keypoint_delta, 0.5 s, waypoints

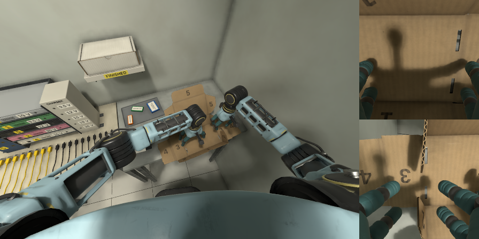R 222 606 357, -2 100 -1, -93 -2 -37, 44, tips 19 -30 131, 19 30 131, -19 30 131, -19 -30 131. L 68 646 293, 2 100 1, -93 2 -37, 108, tips 19 62 132, 19 -62 131, -19 -62 131, -19 63 131. Base. Head -7 57. Camera 1480, 0 84 54, 100 0 0

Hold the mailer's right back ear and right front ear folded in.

R496517502499498501508501504i500500500m500500500r500500500 L502526500500497501491501499t500499500i500500500m500500500r500500500 B500500500
